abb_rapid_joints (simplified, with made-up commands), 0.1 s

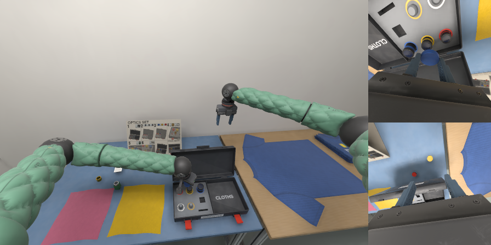R joints 84 41 -85 89 -95 90 -140, 880 -232 354, 0 0 -100, 12 -99 0, 69. L joints 71 33 -102 119 48 -72 66, 613 -5 125, 25 -13 -96, 47 88 0, 41. Torso joints 858. Base. Camera 156 1 836, 83 2 -56, 2 -100 0
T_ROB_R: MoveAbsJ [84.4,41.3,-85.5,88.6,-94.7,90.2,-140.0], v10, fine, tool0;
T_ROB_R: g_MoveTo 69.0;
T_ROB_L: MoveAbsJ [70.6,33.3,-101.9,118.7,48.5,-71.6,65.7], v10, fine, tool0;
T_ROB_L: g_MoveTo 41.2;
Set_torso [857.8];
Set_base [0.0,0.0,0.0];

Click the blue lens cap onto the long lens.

T_ROB_L: MoveAbsJ [69.0,27.4,-100.4,115.3,47.0,-76.2,75.1], v300, fine, tool0;
T_ROB_L: g_MoveTo 27.7;
